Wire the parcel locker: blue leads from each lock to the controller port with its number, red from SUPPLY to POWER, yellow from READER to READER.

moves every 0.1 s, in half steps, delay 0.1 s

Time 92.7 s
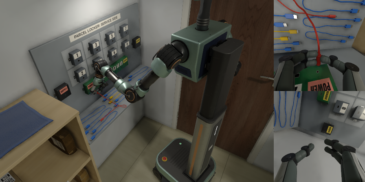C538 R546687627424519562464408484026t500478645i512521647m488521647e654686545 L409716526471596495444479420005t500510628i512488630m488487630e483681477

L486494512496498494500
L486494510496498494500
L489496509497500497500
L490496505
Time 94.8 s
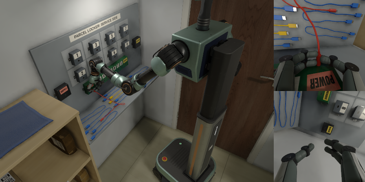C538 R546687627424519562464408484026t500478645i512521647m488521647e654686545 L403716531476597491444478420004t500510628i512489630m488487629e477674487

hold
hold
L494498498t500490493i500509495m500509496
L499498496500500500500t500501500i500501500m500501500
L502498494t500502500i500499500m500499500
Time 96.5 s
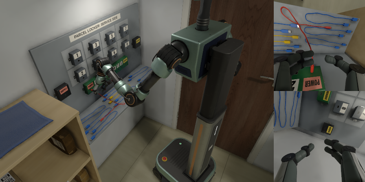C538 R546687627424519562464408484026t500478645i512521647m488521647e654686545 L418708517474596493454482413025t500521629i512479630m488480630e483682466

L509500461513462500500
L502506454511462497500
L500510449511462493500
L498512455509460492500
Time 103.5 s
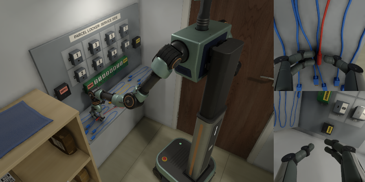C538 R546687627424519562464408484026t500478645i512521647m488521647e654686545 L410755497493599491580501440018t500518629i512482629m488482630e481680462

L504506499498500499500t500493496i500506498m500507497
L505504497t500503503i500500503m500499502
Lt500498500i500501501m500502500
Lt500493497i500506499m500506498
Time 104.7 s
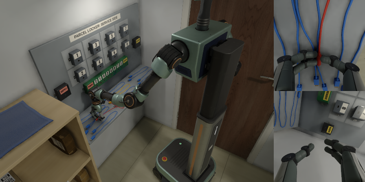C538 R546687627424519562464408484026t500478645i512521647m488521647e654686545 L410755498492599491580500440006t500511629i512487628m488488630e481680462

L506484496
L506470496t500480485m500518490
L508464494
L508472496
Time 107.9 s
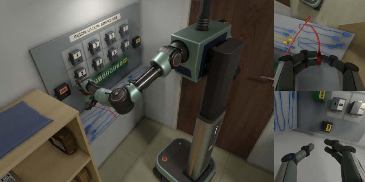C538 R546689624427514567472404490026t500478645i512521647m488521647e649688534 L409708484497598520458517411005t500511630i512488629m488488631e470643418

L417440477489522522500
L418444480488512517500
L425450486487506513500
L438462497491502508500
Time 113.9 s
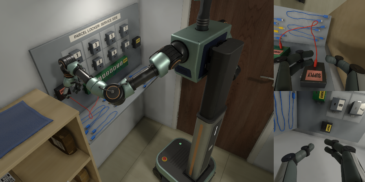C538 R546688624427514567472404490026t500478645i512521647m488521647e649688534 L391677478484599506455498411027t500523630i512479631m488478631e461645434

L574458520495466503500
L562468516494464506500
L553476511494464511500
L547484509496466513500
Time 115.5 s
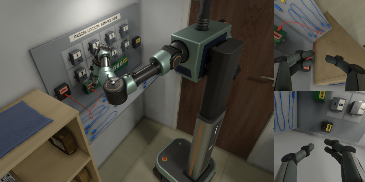C538 R546689624427514567472404490026t500478645i512521647m488521647e649688534 L417668484456588483522492403027t500523630i512478631m488478631e465628418

hold
Lt500502502i500498502m500498502
Lt500512511i500487511m500488511
Lt500529517i500468517m500468517
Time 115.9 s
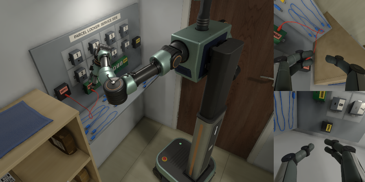C538 R546689624427514567472404490026t500478645i512521647m488521647e649688534 L417668484456588483522492403029t500524631i512478632m488477632e465628418

Lt500545514i500459515m500460515
Lt500539506i500464506m500464506
Lt500526499i500479500m500479500
Lt500511498i500487498m500487498
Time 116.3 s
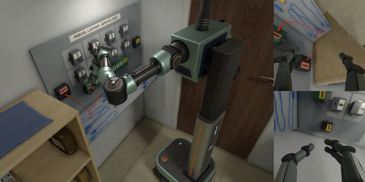C538 R546689624427514567472404490026t500478645i512521647m488521647e649688534 L417668484456588483522492403115t500568647i512436648m488436648e465628418

hold
hold
Lt500501500
L503502497501496503500t500491500i500509500m500509500
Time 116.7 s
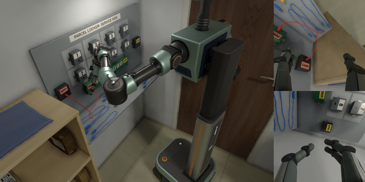C538 R546689624427514567472404490026t500478645i512521647m488521647e649688534 L417668484456588483522492403126t500575646i512426646m488426647e465628418

L506512494501492504500t500488500i500512500m500512500
L508522488499486508500i500512500m500511500
L509530484499480510500t500491499i500511499m500511499
L509536480500476513500t500493500i500511500m500511500
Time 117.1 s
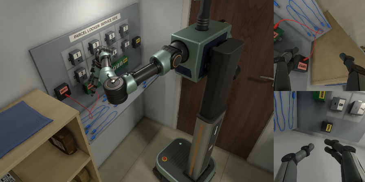C538 R546689624427514567472404490026t500478645i512521647m488521647e649688534 L418671482454586480529493405108t500563646i512439647m488438647e465626418

L511542478503476511500t500494500i500512500m500511500
L512546477502478513500t500494500i500512500m500512500
L512548477503478511500t500493500i500512500m500512500
L511554478503476511500t500493500i500512500m500512500
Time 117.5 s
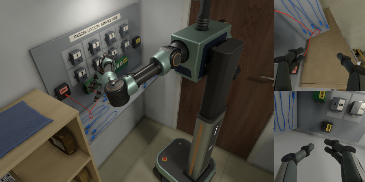C538 R546689624427514567472404490026t500478645i512521647m488521647e649688534 L419681477450582473545497411086t500555646i512452647m488452647e467629416

L508556475505476512500t500492500i500512500m500512500
L507562473505476510500t500492500i500512500m500512500
L503560472503476509500t500491500i500512500m500512500
L502564473504476508500t500491500i500512500m500512500
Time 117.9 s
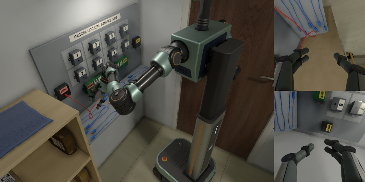C538 R546689624427514567472404490026t500478645i512521647m488521647e649688534 L420693472450580467559504420064t500547646i512466647m488465647e472641416

L501564471504474508500t500491500i500511500m500512500
L497562472502474507500t500489500i500505500m500505500
L496560473502476507500t500488500i500504500m500505500
L493558475501476509500t500487500
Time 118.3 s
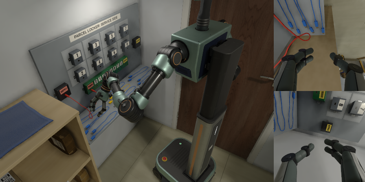C538 R546689624427514567472404490026t500478645i512521647m488521647e649688534 L419706466453578459573508432042t500535646i512476647m488476647e480657418

L491554476501476511500t500496499i500504499m500504499
L490550480501476511500t500485495i500513496m500513496
L489548482501476511500t500496499i500502500m500502500
L489548484501476511500t500485496i500508498m500509498
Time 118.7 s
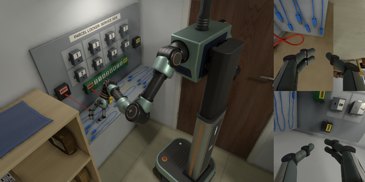C538 R546689624427514567472404490026t500478645i512521647m488521647e649688534 L417718461455575452583514445022t500523644i512483645m488484645e487669423

L488550486501476511500t500502502i500494502m500494502
L487548487501478511500
L489554490500476513500
L489552494500478513500
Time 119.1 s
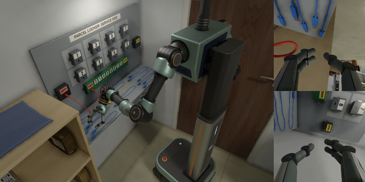C538 R546689624427514567472404490026t500478645i512521647m488521647e649688534 L414728458459572445589521460023t500521645i512481646m488481646e491678431

L490548497499484508500m500498500
L492540498500490506500
L495534496501492504500
L497524497501496504500
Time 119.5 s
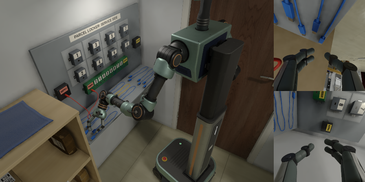C538 R546689624427514567472404490026t500478645i512521647m488521647e649688534 L412738458461570440592526471026t500522645i512479646m488479647e493683440

L499520496499498502500
L499514496
L499510496
L501506498
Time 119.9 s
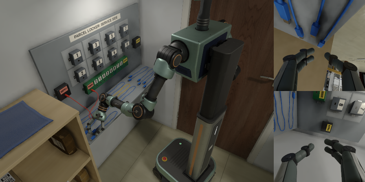C538 R546689624427514567472404490026t500478645i512521647m488521647e649688534 L411743457462569439592527472026t500522645i512479646m488478647e494684443

hold
hold
hold
hold
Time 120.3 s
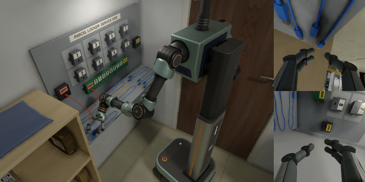C538 R546689624427514567472404490026t500478645i512521647m488521647e649688534 L411743457461569439592527472026t500522645i512479646m488478647e494685443

hold
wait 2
L499504496499498502500t500496500i500505500m500505500
L495510490
L493514489500498500500t500496500
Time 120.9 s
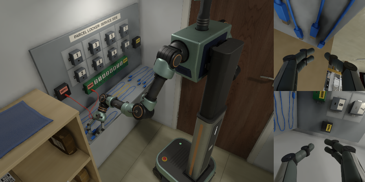C538 R546689624427514567472404490026t500478645i512521647m488521647e649688534 L411744456461569439592527472025t500522645i512479647m488479646e494685444

L495514490t500496500i500505500m500505500
L498514493t500496500i500505500m500505500
L501512498t500496500
L502508501t500496499i500503499m500503499
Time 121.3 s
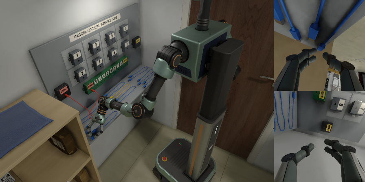C538 R546689624427514567472404490026t500478645i512521647m488521647e649688534 L410747454462569439593527473014t500517645i512486647m488485647e493685445

L500506500t500486494i500511496m500511496
L492502499t500496499i500504499m500503499
L485500501t500498499m500502499
L482500503t500500501i500503500m500500501
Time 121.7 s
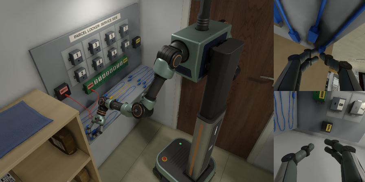C538 R546689624427514567472404490026t500478645i512521647m488521647e649688534 L409749455462569439592527473000t500509643i512490645m488493644e493685446

L480500502t500499500i500502500m500501500
L487494500i500500499m500501500
L494488498t500500499i500499500
L502482501t500501500i500497500m500498500
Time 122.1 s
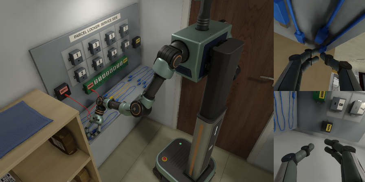C538 R546689624427514567473404490026t500478645i512521647m488521647e649688534 L405748455462569439593527473001t500510644i512491646m488492645e491684449

L506478506t500506500i500493500m500494500
L510478509t500511502i500489501m500488501
L508480509t500510502
L505488504t500508501i500493501m500491501
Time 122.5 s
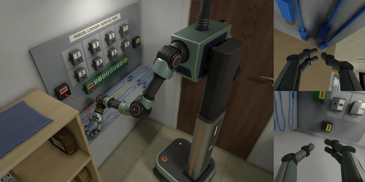C538 R546689624427514567472404490026t500478645i512521647m488521647e649688534 L406745456462569439592527473010t500514644i512486645m488488645e491684447

Lt500504501
L503498499
hold
Lt500501500
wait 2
L505516497500512500500
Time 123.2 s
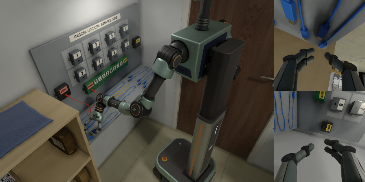C538 R546689624427514567472404490026t500478645i512521647m488521647e649688534 L406743457462569439592527473026t500523646i512479646m488479646e491684447

L508532494502522501500m500499500
L509536492502518501500t500494498i500504499m500503499
L504528495t500497500i500503500m500502500
L500518500t500496500i500504500m500504500
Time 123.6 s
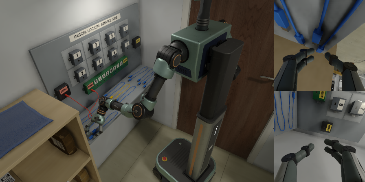C538 R546689624427514567472404490026t500478645i512521647m488521647e649688534 L407749456456570443589527464026t500522645i512479646m488479646e494685444

L499510502500500500500m500503501
Lt500498501i500504500m500503500
Lt500497501i500504500m500504500
Li500504500m500504500
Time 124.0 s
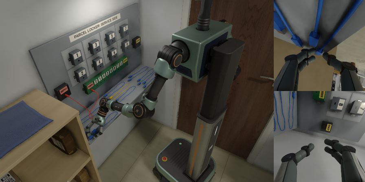C538 R546689624427514567473404490026t500478645i512521647m488521647e649688534 L407750456456569443589527463017t500517644i512483646m488482646e494685445

Lt500497501i500504500m500504500
Lt500502501i500499500m500504500
Li500499500m500504500
Lm500504501
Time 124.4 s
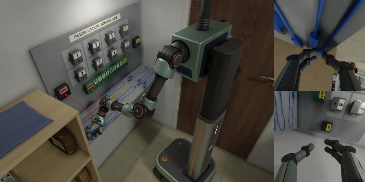C538 R546689624427514567473404490026t500478645i512521647m488521647e649688534 L407750456456569443589527463011t500514645i512485647m488487646e494685445

Lm500504501
L500508500m500505500
Lm500506500
Lt500493498i500507498m500507497
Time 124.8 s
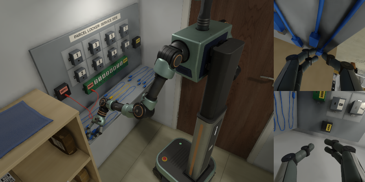C538 R546689624427514567473404490026t500478645i512521647m488521647e649688534 L407750456456569443589527463010t500514645i512484647m488491647e494685445

Lt500480490i500518492m500516491
Lt500469481i500528486m500524485
Lt500470480i500529485
L502500501t500473482i500530485
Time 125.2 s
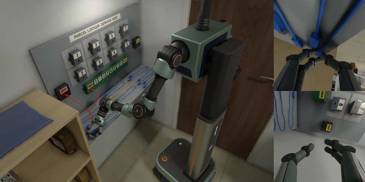C538 R546689624427514567473404490026t500478645i512521647m488521647e649688534 L407750456455569443589528463000t500509643i512485646m488503642e494685445

L502490501t500474483
L503478499t500474484
L506464496t500479489i500527487m500510495
L508466494t500484493i500523490m500506497
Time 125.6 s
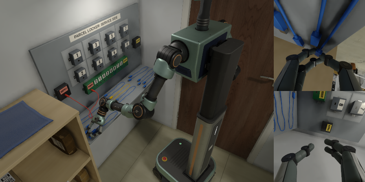C538 R545689624427514567472404490026t500478645i512521647m488521647e649688534 L407749456456570444589527463000t500508642i512485646m488505641e494685444

Lt500490496i500519492m500502499
L503494499t500492497i500517494m500500499
Lt500491496
Lt500489495i500517493m500502499
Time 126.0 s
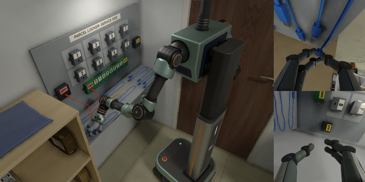C538 R546689624427514567473404490026t500478645i512521647m488521647e649688534 L408745456456570444589527463000t500510643i512485647m488503642e494684441

hold
hold
L501498498
L501498498
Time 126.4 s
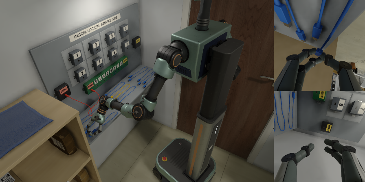C538 R546689624427514567472404490026t500478645i512521647m488521647e649688534 L408745456456570443589527464000t500510643i512485647m488503642e494684441

hold
hold
L519486513502500501500
L539472529506500502500
L557464552510498501500
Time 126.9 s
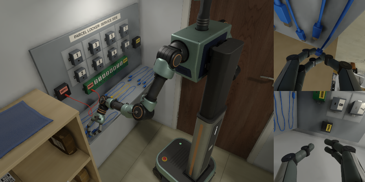C538 R545689624427514567472404490026t500478645i512521647m488521647e649688534 L408744456456570444589527464000t500510643i512485647m488503642e494684441

L563464565515498499500
L566464574520498498500t500486494i500521491m500506497
L569466577522496497500t500483491i500524489m500508495
L567468579525496495500t500479489i500526487m500511494
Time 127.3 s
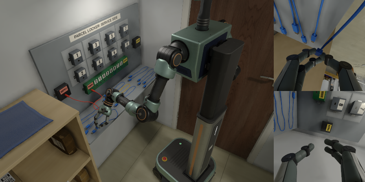C538 R546689624427514567472404490026t500478645i512521647m488521647e649688534 L421737469456575451589531467000t500510643i512485647m488503642e500686440

L564470580527496494500t500477486i500529485m500512492
L563470579528494492500t500474483i500531483m500514491
L561470579530494493500t500475484m500513492
L559468582532496492500t500478487i500529485m500511494
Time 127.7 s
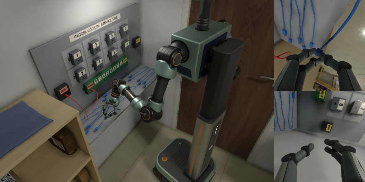C538 R546689624427514567472404490026t500478645i512521647m488521647e649688534 L434731486461585464592532476000t500508643i512485647m488505641e506690444

L557468584533498490500t500484492i500525488m500506497
L552466584533498488500t500488495i500522491m500503499
L551466584533498488500t500491497i500519492m500501500
L550464586533498488500t500490496
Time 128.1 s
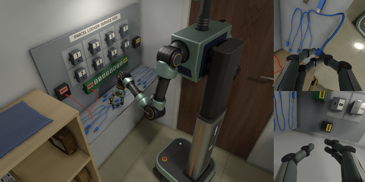C538 R546689624427514567473404490026t500478645i512521647m488521647e649688534 L446725503467593484594530485000t500509643i512485647m488505642e511693451

L546464584533500488500t500489495
L544460586534500486500t500487494i500519492m500503498
L540460583534502486500
L535464568529502488500
